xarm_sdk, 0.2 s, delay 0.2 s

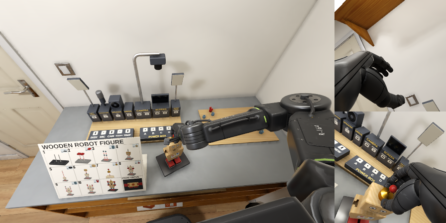R 422 -114 1082, 2 16 -99, 99 -11 0, 18, tips 11 24 104, 20 55 105, 4 53 105, -9 36 47, -18 35 43. L 461 362 1430, 78 -19 -59, -62 -13 -77, 50, tips 13 -8 104, 17 -71 106, 3 -70 105, -11 -71 102, -23 -72 92. Base. Head -12 48. Camera 129 -17 1600, 65 -14 -74, -21 -98 0
right.set_servo_cartesian([422.1, -113.7, 1082.3, 179.9, -9.1, 83.4])
right.set_gripper_position(185)
right.move_thumb(10.9, 23.8, 103.8)
right.move_index(20.1, 54.5, 105.3)
right.move_middle(4.0, 53.4, 104.9)
right.move_ring(-8.8, 35.8, 46.9)
right.move_little(-18.4, 35.2, 43.0)
left.set_servo_cartesian([460.7, 361.7, 1430.0, -127.5, -12.5, -94.0])
left.set_gripper_position(523)
left.move_thumb(12.5, -8.1, 104.3)
left.move_index(17.4, -70.7, 105.6)
left.move_middle(3.2, -69.8, 104.8)
left.move_ring(-10.6, -70.7, 102.2)
left.move_little(-23.1, -72.0, 91.7)
base.move(0.0, 0.0, 0.0)
head.move(-12.4, 48.0)

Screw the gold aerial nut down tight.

right.set_servo_cartesian([422.9, -113.0, 1083.4, 180.2, -6.6, 112.4])
right.set_gripper_position(253)
right.move_thumb(10.7, 20.9, 103.9)
right.move_index(19.2, 57.1, 105.2)
right.move_middle(4.0, 56.0, 105.1)
right.move_ring(-8.5, 35.5, 46.9)
right.move_little(-17.9, 34.8, 43.0)
left.set_servo_cartesian([460.9, 362.7, 1429.5, -127.5, -12.5, -94.0])
left.move_thumb(12.5, -8.2, 104.2)
left.move_index(17.9, -70.8, 105.6)
left.move_middle(3.2, -70.3, 105.3)
left.move_ring(-10.6, -71.0, 102.2)
left.move_little(-23.2, -72.0, 91.8)
base.move(0.0, -0.1, 0.0)
